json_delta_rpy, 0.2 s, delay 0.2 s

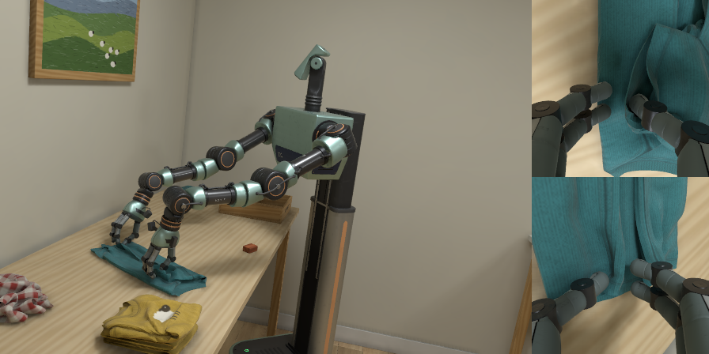R 752 -20 30, 46 28 -84, 78 32 53, 20, tips 0 -20 145, 12 17 147, -12 17 147. L 708 285 40, 16 -12 -98, -92 -39 -10, 16, tips 0 17 146, 12 -16 147, -12 -16 147. Base. Camera 1117 1659 646, -47 -86 -19, -88 45 12

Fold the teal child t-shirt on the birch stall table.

{"right": {"position": {"x": 3.4, "y": 1.9, "z": 0.6}, "rotation": {"roll": 0.7, "pitch": -1.8, "yaw": 0.0}, "grip": 0.23}, "left": {"position": {"x": 3.7, "y": 1.7, "z": 0.5}, "rotation": {"roll": 0.6, "pitch": -1.4, "yaw": 0.0}, "grip": 0.17}}
